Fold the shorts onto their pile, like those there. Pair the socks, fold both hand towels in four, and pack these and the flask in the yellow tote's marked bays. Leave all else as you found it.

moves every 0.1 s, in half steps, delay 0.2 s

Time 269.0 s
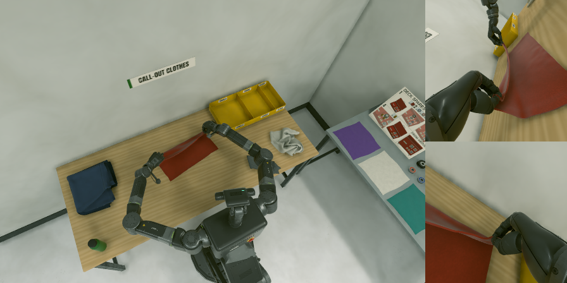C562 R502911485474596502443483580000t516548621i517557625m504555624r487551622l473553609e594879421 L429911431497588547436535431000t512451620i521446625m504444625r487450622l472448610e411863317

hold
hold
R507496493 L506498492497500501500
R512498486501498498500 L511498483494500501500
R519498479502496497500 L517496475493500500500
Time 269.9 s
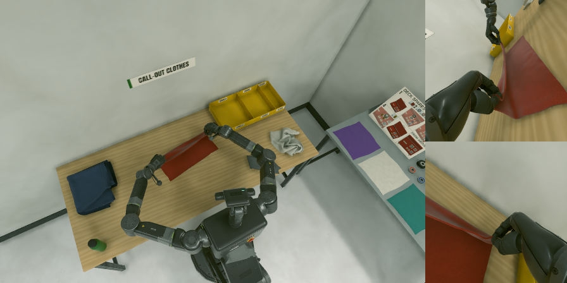C562 R507911480477597504440482578000t516548621i517557625m504555624r487551622l473553609e601880420 L433912424498591541435530430000t512451620i521446625m504445625r487450622l472448610e410858314

R524510468503494495500e532498492 L523512465486504496500
R521518468503496495500e532500492 L524518468486502496500
R522524471503496495500 L522524471486502496500
R523532469503496495500 L522530471486504496500
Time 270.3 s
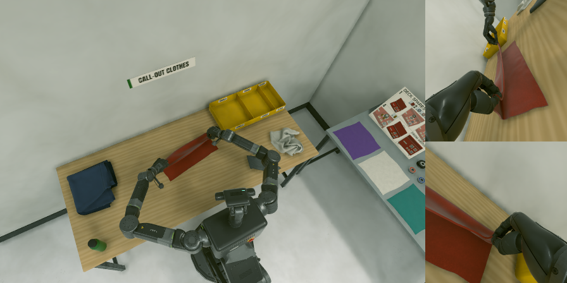C562 R512915473481598506436483575000t516548621i517557625m504555625r487551622l473553609e608880419 L439915416502595531435525429000t512451620i521446625m504445625r487450622l472448610e409856312

R520530473505496496500 L519530474486504496500
R519534474506496494500 L518532476486502496500
R517534475504496493500 L517530478484502494500e504500512
R514532478504498493500 L515530481484502494500m501512494
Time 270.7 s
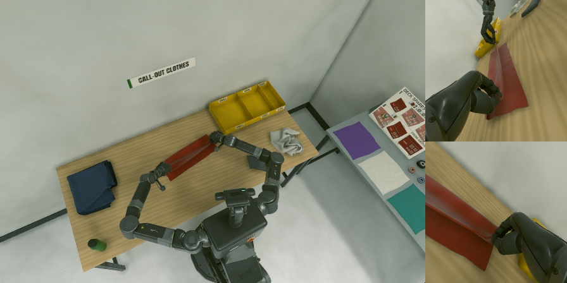C562 R517922467484598510433482572000t516548621i517557625m504555625r487551622l473553609e613882416 L443923411506598521434520428000t512451620i521446625m504445626r487450622l472448610e409858312

R512530482505498496500 L512526486486502496500
R510526485503498495500 L511524488488502497500
R507518490502498497500 L507516493491502499500t508473484
R503510495 L503508495
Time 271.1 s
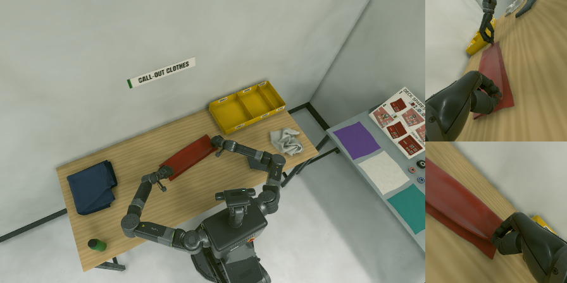C562 R519928464487598512432483571000t516548621i517557625m504555625r487551622l473553609e616885414 L445928408509599512433515427000t512451620i521446625m504445626r487450622l472448610e410859314

L502502497i499520491
R501498498
Ll500501500
Lr500501499
R502496497 L502498497
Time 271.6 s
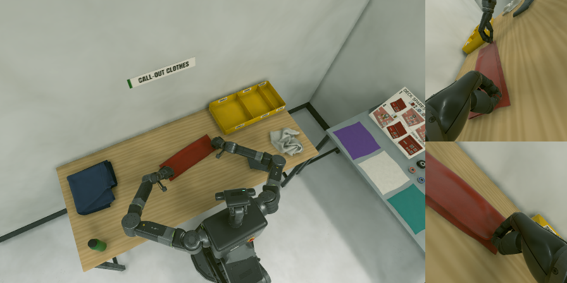C562 R519929464488599512431483571000t516548621i517557625m504555625r487551622l473553609e616885413 L445929408509599510433514427000t512451620i520445625m504444626r487450622l472448610e410859315

R503496495 L504498493
R504498493 L506496492
R504498493 L506496492
R506496494 L506498492
R506496494 L506498492
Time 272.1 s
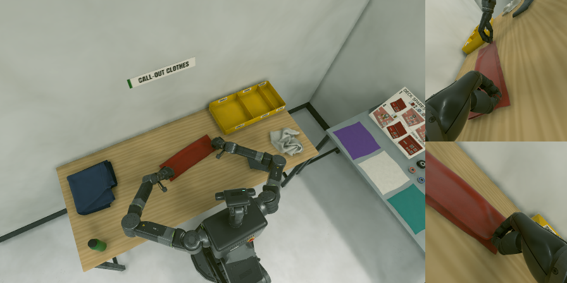C562 R520929463488599512431483571000t516548621i517557625m504555625r487551622l473553609e617885413 L446929406509599510433514427000t512451620i520445625m504444626r487451621l472449610e410859314

hold
hold
hold
hold
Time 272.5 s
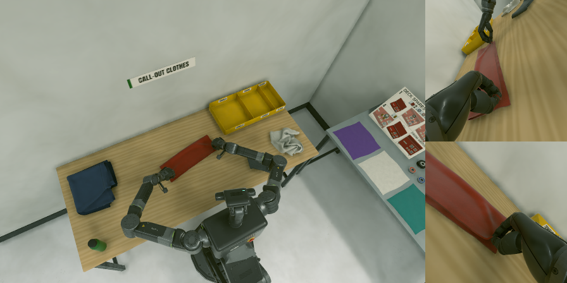C562 R521929462488599512431483571000t516548621i517557625m504555625r487551622l473553609e618885413 L447929406509599510433514427000t512451620i520445625m504444626r487451621l472449610e410859314

Rt504528483
Rt503520489i503483493m501493497r500501500l500501500 Lt506481490i500516493m501509495r500498500l500498500
Rt501502498i503492497m500499499r500505500l500505500 Lt504499500i500505498m500503498r500494500l500495500
Rt499489503i503500500m500503501r500507500l500506500 Lt503512504i499497500m500498499r500491500l500492500
Rt498487503i502502500m500504500r500506500l500506500 Lt502514504i498496500m500498499l500493500
Rt497488503m500504501 Lt503516504i498497500l500495500
Rt498493501i501503500m500503500r500502500l500503500 Lt502511502i499497500m500498499r500498500l500497500
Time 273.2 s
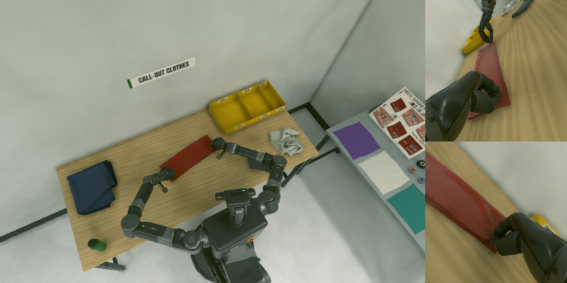C562 R521929462488599512431483571001t517541623i520558625m504557625r487557622l473558609e618885413 L447929406509599510433514427000t513456622i522443625m504442626r487443621l472443610e410859314

R502498497t500497500i500503500m500502500r500503500l500503500 L499496497t500505500i499496500m500497499r500497500l500497500
Rm500502500l500503500 Lt499501499i500496500m501497499l500497500
R503496495t500498500i500503500m500503500r500503500l500503500 L499496494t499500499i500495500m501496499r500496500l500496500
R504496493t500498500i500503500m500503500r500503500l499503500 L497496493t500502500i500494501m501496500r500496500l500496500
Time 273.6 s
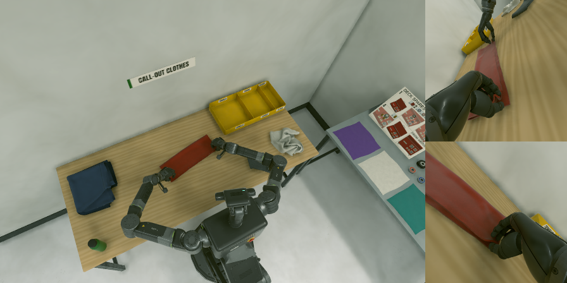C562 R521929462488599512431483571014t515532624i521561625m504561625r487561622l473563609e618885413 L447929405509599510433514427016t515469624i521438625m504438625r487439621l472437610e410859313

R504496493t500497500i500503500m500504500r500504500l499504500 Li500495501m500496500r500496500l500496500
R505496496l500503500 L498498496t500504500i499494500m500496499r500496500l500496500
R505496496t500496500i500504500m500503500r500504500l500504500 L499498494
Rt500497500i500503500r500502500l500502500 Lt500503500i499496500m501498499r500497500l501497500
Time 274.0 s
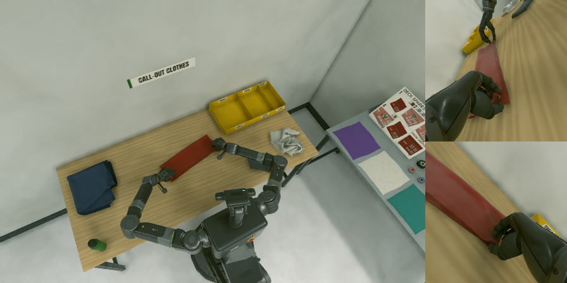C562 R521929461488598512431483571020t515530624i521564625m504564625r487565622l472567609e619885412 L446929405509599510433514427023t515471624i521433626m504432625r487435621l472433610e409859312

R503498495t500496500i500504500m500504500r500504500l500504500 L498496496t500503500i500496500m501498500r500497500l501497500
Rm500502500r500502500l500502500 L498496496t500504500i500495500m501497500r500496500l500496500
R503496495t500496500i500504500m500504500r500504500l500504500 L498496496
R505496496i500502500r500502500l500502500 L499498494t500503500i500496500m501499500r500497500l500497500
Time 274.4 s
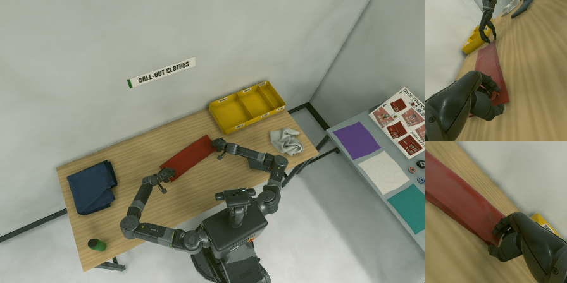C562 R522929461488599512431483571028t515526624i521568625m504568625r487569622l473571609e620885412 L445928404509599510433514427032t515475624i521428625m504428625r487431621l473429610e409859312

R506496494t500497500i500503500m500503500r500503500l500503500 L497496493
R507496493 L496496492m500501500
Li499499501m500502500
R502496497 Li499500501
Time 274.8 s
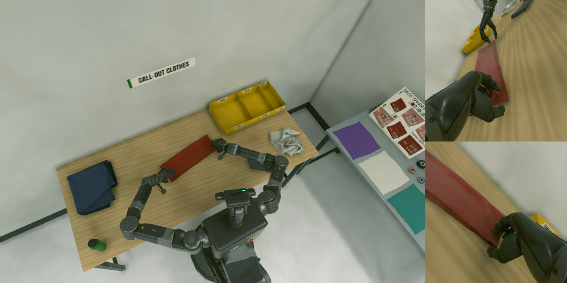C562 R523928460488599512431483571035t515522624i521572625m504572625r487573622l473574609e621884412 L445928403509599510433514427038t515478624i521425625m504425625r487427621l473425610e409859310

Li499501501m500503500
Li500502500
hold
Li500502499
hold
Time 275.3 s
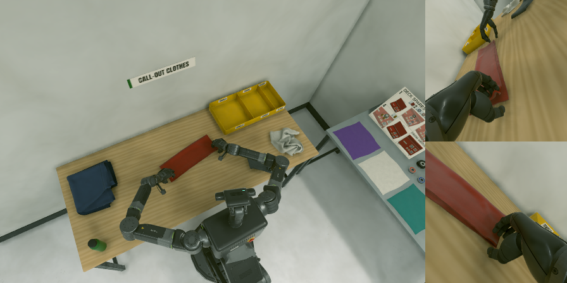C562 R523928460488599512431483571036t515522624i521572625m504572625r487573622l473575609e621884412 L445928403509599510433514427036t515478624i521427626m504428625r487427621l473425610e409859310

R501494498t500498500i500501500m500502500r500501500l500502500 L499492497t500502500i500499500m500499500r500499500l500498500
R502484497 L499482497
R503474495t500496500i500504500m500504500r500504500l500504500 L497472498t500504500i500496500m500496500r500496500l500496500
R503466492 L495466497i500496500m500496500
R506460494499502502500 L493464496500502500500t500503501i500496500m501495500r500497500l500497500
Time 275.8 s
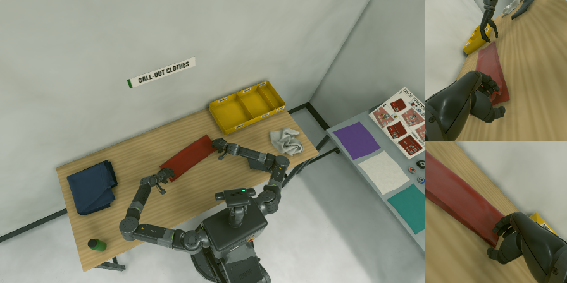C562 R523925459488598512431483571040t514520624i521574625m504575625r487575622l473577609e621883412 L444925403509599510433514427040t515480624i521425625m504426625r487425621l473423610e409857310

R507454497494506506500 L489462498499506502500t501502501i500497500e499482502
R510452499488510507500 L484464502497510501500t501502500i500497500m501497500r500498500e501482510
R513452502488512507500 L480466508497512501500
R518452505488512507500 L475468512498512503500t500502499i499498499m500498499r500498500l500498500
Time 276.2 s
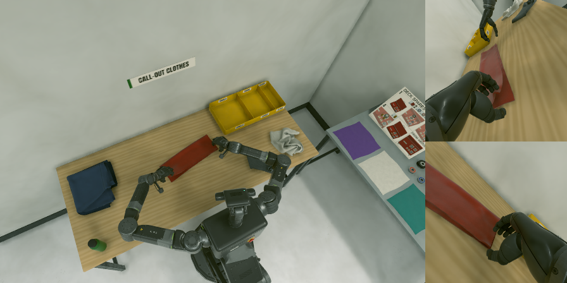C562 R525917459485599509435484574044t514518624i521577625m504577625r487577622l473579609e623880413 L442918403509599509430513430048t515484625i521421625m505421625r487422621l473420610e408854309

R523454506487512508500 L470470516498512503500i499500500m499500500
R526456508488510507500 L468474519498510503500t500502500i500501500r500499500
R525460509491510506500 L467480521499508502500
R522466510491508506500 L470486521499508502500r500499500l500499499
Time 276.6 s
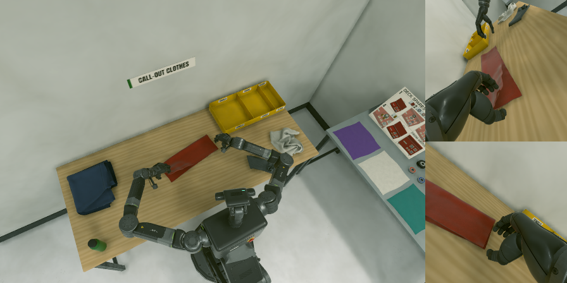C562 R529906460480598501443488581044t514518624i521577625m504577625r487577622l473579609e626877413 L434912407508599507423510437051t515486624i521420625m504420625r487420621l473418610e409853314

R517474507492506504500 L476492515499506502500
R513482506496504502500 L483494511499504502500l500499500
R506490502499502502500e504490501
hold
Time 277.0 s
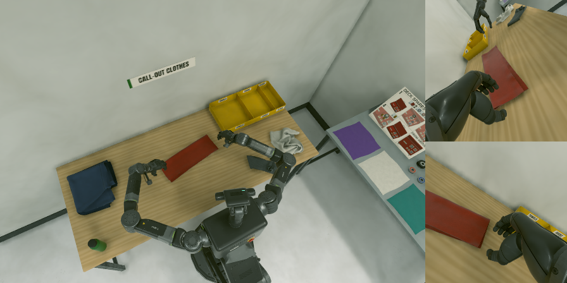C562 R532902462477597498447490584044t514518624i521577625m504577625r487577622l473579609e628874412 L430910410507600505421509440052t515487624i521420625m504420625r487420621l472417609e411853319

hold
L499498497
hold
hold
R499498497 L499498497
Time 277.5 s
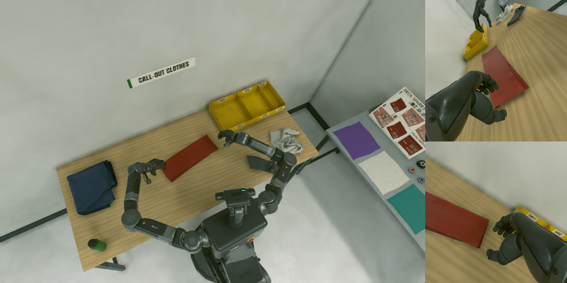C562 R532902462477597498447489584044t514518624i521577625m504577625r487577622l473579609e628873412 L429910410507600506421509440052t515487624i521420625m504420625r487420621l472417609e411853319

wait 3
L508504503
L514510507501500498500t500499500r500501500l500501500
L524520511502500497500i500501500m500501500
L530528513503500495500i500500501l500502500
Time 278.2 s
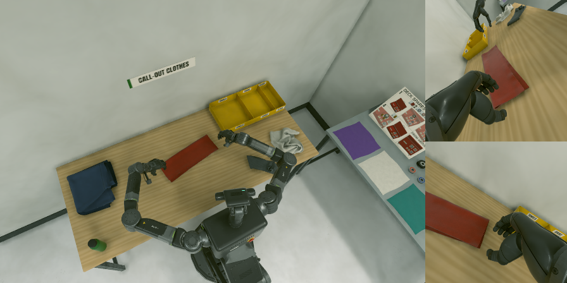C562 R532902462477597498447489584044t514518624i521577625m504577625r487577622l473579609e628873412 L431912411508600506421510440051t515486624i521420625m504420625r487420621l473418609e411854320

L530534513504500493500t500495500i500502500m500502500e506518513
L524534511506500494500t500498500r500501500
L519534508505500496500t500495500i500503500m500502500l500501500
L516534506503500495500t499500500i500501500m500501500r500502500
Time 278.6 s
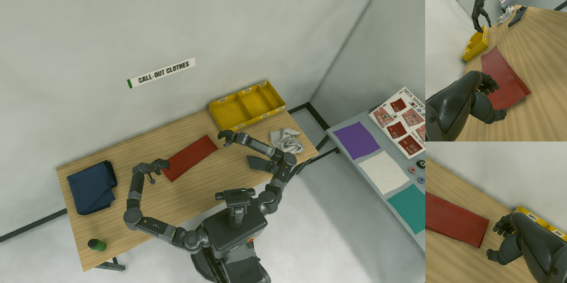C562 R532902462477597498447489584044t514518624i521577625m504577625r487577622l473579609e628873412 L437920414512599509421515440046t515483624i521422625m504422625r487421621l472419609e412858322

L509538501503500495500t500501500
L504540498
L499530497
L498520499
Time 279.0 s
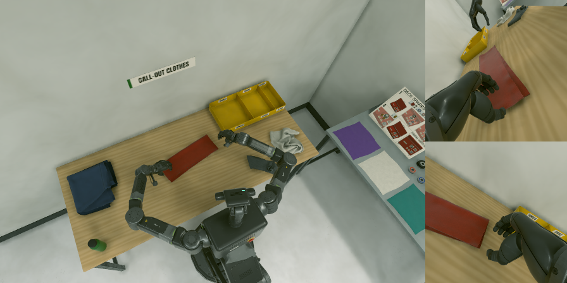C562 R532902462477597498447489584044t514518624i521577625m504577625r487577622l473579609e628873412 L439928415514598510422518440046t515483624i521423625m504423625r487422621l472420609e413864323

L501510498
hold
L501498498
hold
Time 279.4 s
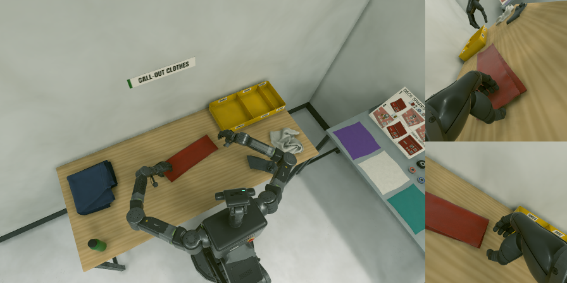C562 R532902462477597498447489584044t514518624i521577625m504577625r487577622l473579609e628873412 L439930415514598511422518440046t515484624i521423625m504423625r487422621l472420609e414866324

hold
L501502498
L501506498
L499508497
L499508497
hold
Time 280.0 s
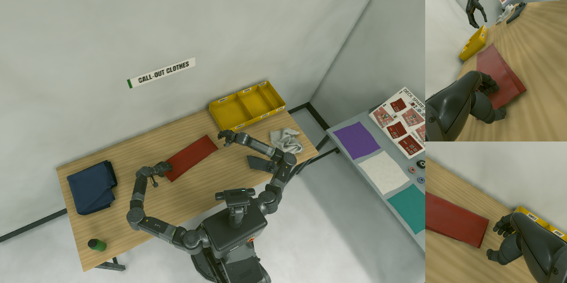C562 R532901462477597498447489584044t514518624i521577625m504577625r487577622l473579609e628873412 L438931415514598511422518440045t516483624i521423625m504423625r487422621l472420609e414866324

L501508498t499501500
hold
hold
L502508497501500498500t499499500i500502500m500502500r500502500l500502500
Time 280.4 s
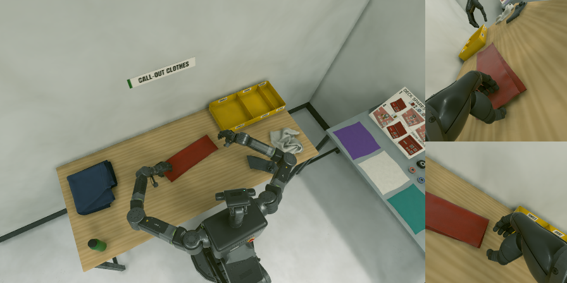C562 R532902462477597498447489584044t514518624i521577625m504577625r487577622l473579609e628873412 L438931415514599510422517440045t516483624i521423625m504423625r487422621l472420609e414866324

L504508498502500497500t499495500i500503500r500506500l500507500
L504508501503500495500t500482497i500509499m500505499
L506508502503500495500t501475495i500512498m500506498r500504500
L507508500503502495500t502468490i500517496m500510498r500504500l500503500
L504500501505500496500i499514496m500509498r500505500l500505500
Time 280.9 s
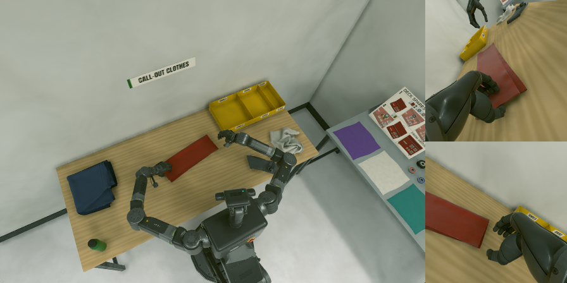C562 R532902462477597498447489584044t514518624i521577625m504577625r487577622l473579609e628873412 L439932415516598512422519440024t516468622i521432624m504428624r487428621l472426609e414867324

L504500498505500496500t501489497i499510498m500508499r500507500l500507500
L504500498503500495500t501497500i500507499m500505500r500506500l500506500
L503500499503500495500t501500501i500506499r500505500l500505500
L503500502503500495500t500502501i500505499r500505500l500505500e503502502
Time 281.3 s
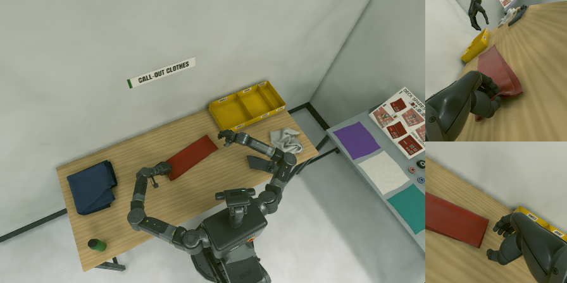C562 R532901462477597498447489584044t514518624i521577625m504577625r487577622l473579609e628873412 L440932416519597515423524441005t516457619i521438624m504436624r487436621l472434609e414869324

L504500501504500493500t500504503i500503500m500501501
L504500501503500495500t499505503i500501500
L503502499502500497500t499505502r500502500l500501500
Li500501500r500503500l500502500
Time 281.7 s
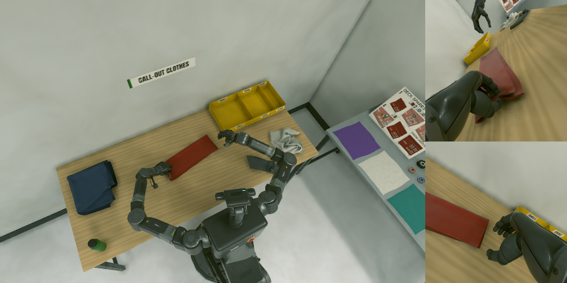C562 R532902462477597498447489584044t514518624i521577625m504577625r487577622l473579609e628873412 L441932416523596517424529442008t516461622i521439624m504438624r487440622l472438609e415870323

Lt499504502i500500501
Lt499505502
Ll500501500
Lm500500501
L503504499502500497500r500499500l500499500
L503504499507500493500t499503501i500501500m500501500r501497500l500497500
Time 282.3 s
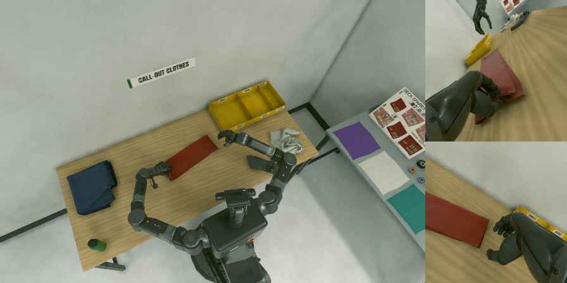C562 R532902462477597498447489584044t514518624i521577625m504577625r487577622l473579609e628873412 L441931417523596518424529442010t516463623i521439625m504438625r487442622l472441609e415870323

L503504499507500493500t500499500i500502500r501501500l500501500
L504506501504500493500t501488497i500507498m500503499r500502500
L506506502504500493500t502476490i500514495m500507497r500503500e506522499
L504504501503500495500t504467482i499520491m501510495r500502500l500502500e506524499
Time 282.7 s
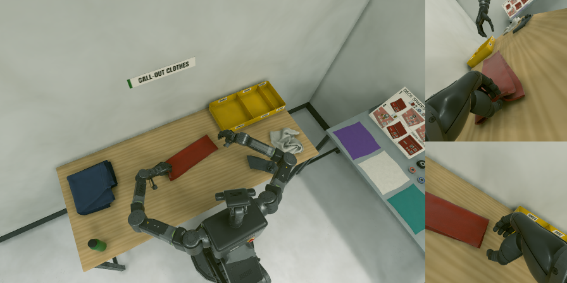C562 R532902462477597498447489584044t514518624i521577625m504577625r487577622l473579609e628873412 L441932417528593522426536443005t515460623i521441625m504440625r488443622l472441609e415873323

L503502499503500495500m501510496r500502500e505520496
Le506516499
L503502499501500498500t505470483i499520491l501501500
Li500521491m500510496r500502500
